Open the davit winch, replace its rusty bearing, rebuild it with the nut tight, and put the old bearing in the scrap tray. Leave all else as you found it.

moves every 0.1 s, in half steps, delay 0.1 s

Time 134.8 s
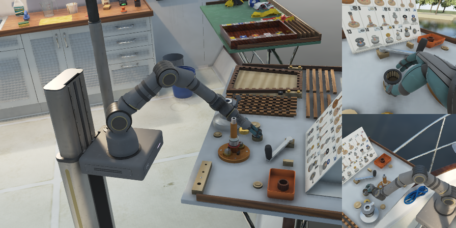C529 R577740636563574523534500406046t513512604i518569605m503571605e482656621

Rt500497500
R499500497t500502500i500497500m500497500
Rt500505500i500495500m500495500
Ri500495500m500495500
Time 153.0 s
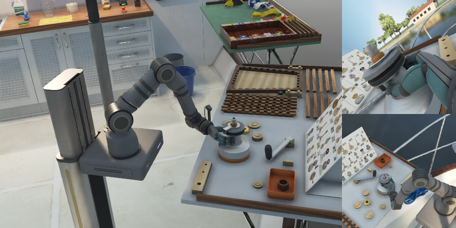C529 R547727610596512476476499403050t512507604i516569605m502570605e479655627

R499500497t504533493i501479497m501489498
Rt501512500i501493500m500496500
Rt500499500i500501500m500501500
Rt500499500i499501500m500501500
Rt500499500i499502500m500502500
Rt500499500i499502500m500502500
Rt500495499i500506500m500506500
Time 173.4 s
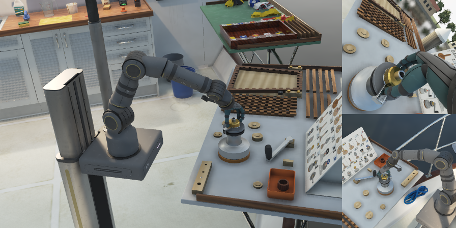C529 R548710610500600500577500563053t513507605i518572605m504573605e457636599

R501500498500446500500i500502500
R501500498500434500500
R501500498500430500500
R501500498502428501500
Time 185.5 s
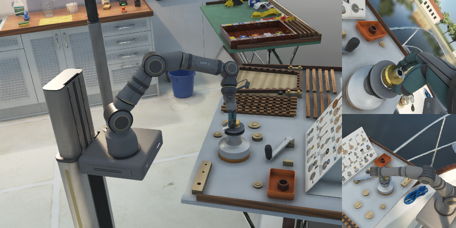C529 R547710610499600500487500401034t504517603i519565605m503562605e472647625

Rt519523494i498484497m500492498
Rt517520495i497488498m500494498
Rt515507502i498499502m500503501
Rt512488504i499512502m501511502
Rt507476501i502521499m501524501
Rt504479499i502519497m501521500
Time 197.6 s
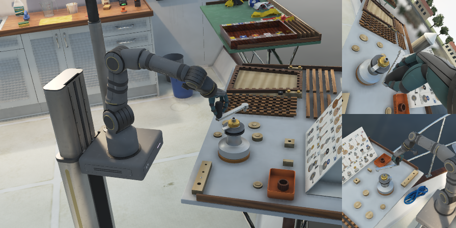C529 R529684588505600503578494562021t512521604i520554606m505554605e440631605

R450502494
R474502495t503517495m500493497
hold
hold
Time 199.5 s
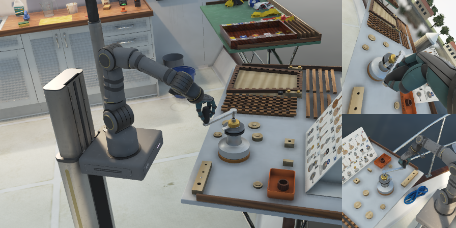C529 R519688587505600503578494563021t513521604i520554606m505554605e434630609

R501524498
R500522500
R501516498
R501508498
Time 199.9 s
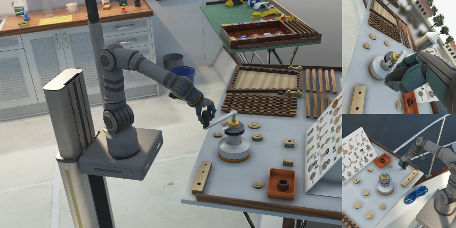C529 R519692587505600504578494563021t513520604i519554605m505553605e435630609

hold
hold
R500500500499500502500t501515496i499490497m501496499
Rt500512497i500492497m501498499
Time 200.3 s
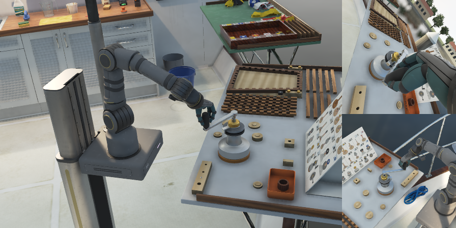C529 R519693587505600504578494563021t513520604i519554605m505553605e435630609

hold
hold
R501484498
R501470498
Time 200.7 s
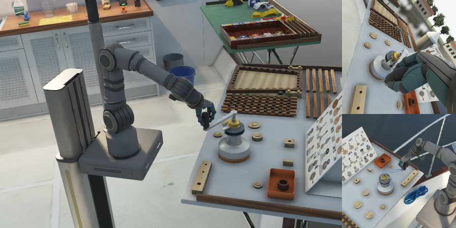C529 R518693587504600503578494563021t513520604i520554605m506554605e435630609

R501456498
R499456497t500513497i498489497m500495499
R501466498t501511498i498490498m500496499
Rt502512497i498490497m500495498
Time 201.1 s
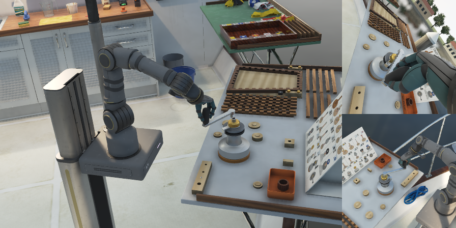C529 R518688587504600503578495563021t512521604i520554605m506555605e434630609

Rt502514497i498489497m499494498
Rt502516496i498489496m499493498
Rt502517496i498488496
Rm500493497
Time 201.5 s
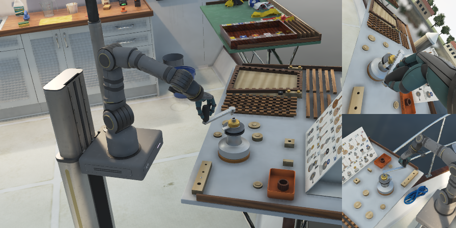C529 R519686587504600503578495563021t512520604i520554605m505554605e434630610

hold
hold
hold
hold
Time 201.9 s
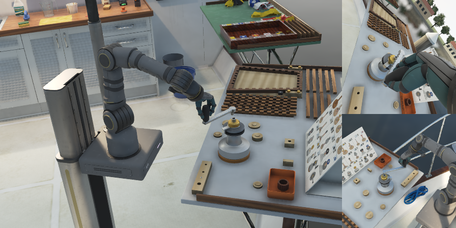C529 R519686587504600503578495563021t512520604i520554605m505554605e434630609

R504508495
R507518494
R507526494
R504530495
R503528497
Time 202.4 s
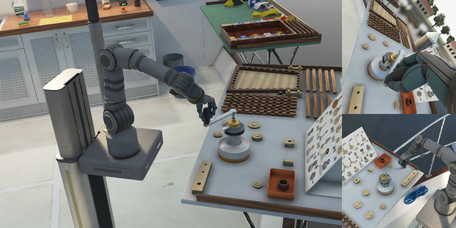C529 R519689586504600503578495563021t512520604i520554605m505554605e435630609

R501528498t503518495m500494498
R500520500
hold
hold
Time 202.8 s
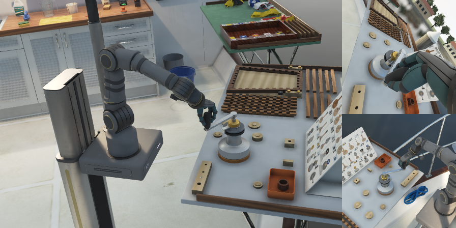C529 R520693586504600503578495563021t512520604i520554605m505554605e436630608

hold
hold
R499506497501500498500
R497514497
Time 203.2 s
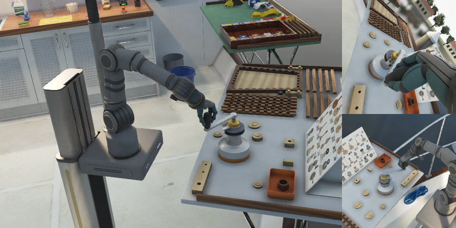C529 R520693586504600503578495563021t512520604i520554605m505554606e436630608

R497520497
R497520497503500499500
R497514497
hold
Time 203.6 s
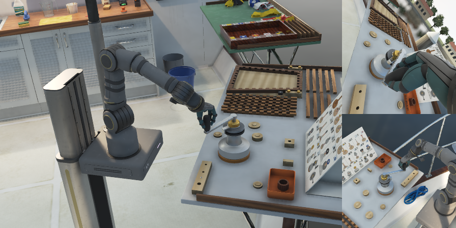C529 R519696586505600504578493563021t512520604i520554605m505554606e436630607

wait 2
Rt502513497i499491497m500495498
Rt501505499i500497499m500498499
Rt500499500i500501500m500501500
Rt500499500i499501500m500501500
Rt500498500i499502500m500502500
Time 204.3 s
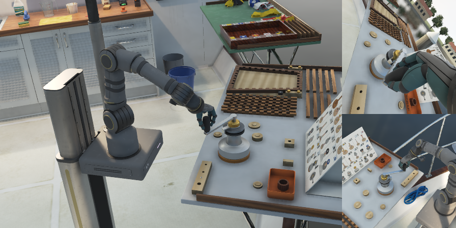C529 R519697586505600505578493563024t512519604i520555605m505555606e436630607

Rt500498500i500502500m500502500
Rt500495500i500507500m500507500
Rm500507500
Rt500498500
hold
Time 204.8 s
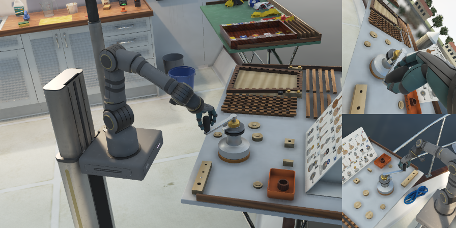C529 R519697586505600505578493563034t512515604i520561606m506561606e436630607

R500496500t500499500i500502500m500502500
R499472497t500496500i500505500m500505500
R497442497t500499500i500502500m500502500
R491408490t500494500i500506500m500506500
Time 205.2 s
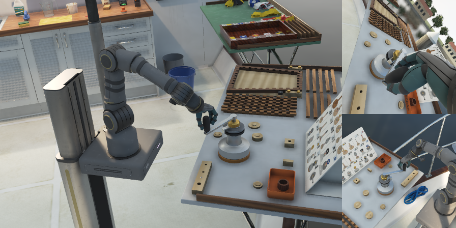C529 R519696586505600505578493563039t512513604i520565606m506565606e436630607

R485388485t500498500i500502500m500502500
R472380475t501493500i500507500m500507500
R462384466500500500500t501498500i500502500m500502500
R460398466t500493500i500506500m500506500
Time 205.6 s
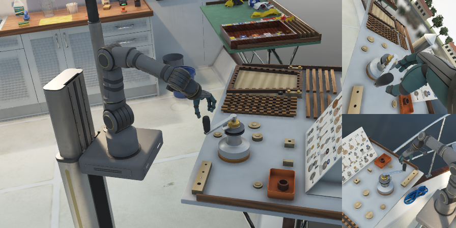C529 R517680584505600505578493563048t512509604i520569606m506570606e434630610

R465418470t500490500i500510500m500510500
R478448480t500485499i500515499m500515499
Rt500486498m500514499
Rt500491499i500508499
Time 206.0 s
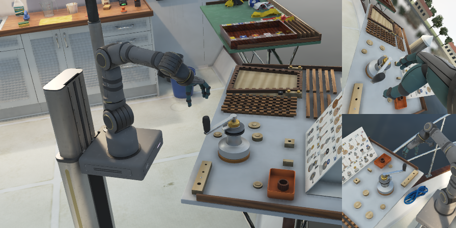C529 R511665579506600504578493563069t513499605i520581606m506580606e432630610

Rt500495499i500504499
hold
hold
hold
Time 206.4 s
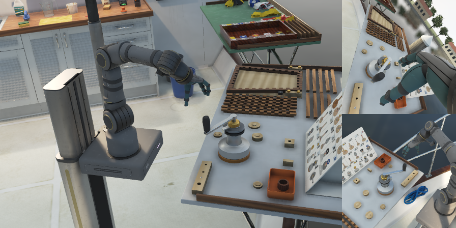C529 R510664579505600504578493563081t513490603i520589604m506589605e433630610

hold
hold
hold
hold
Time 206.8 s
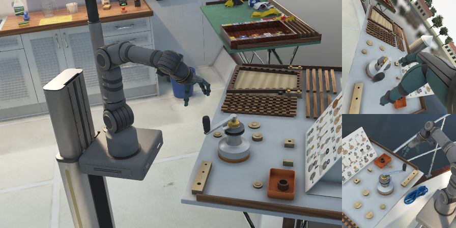C529 R510664579505600504578493563081t513489603i520589604m506589605e433630610

hold
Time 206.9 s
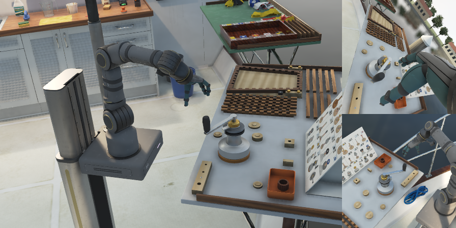C529 R510664579505600504578493563081t513489603i520589604m506589605e433630610

hold
hold
hold
hold
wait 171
done
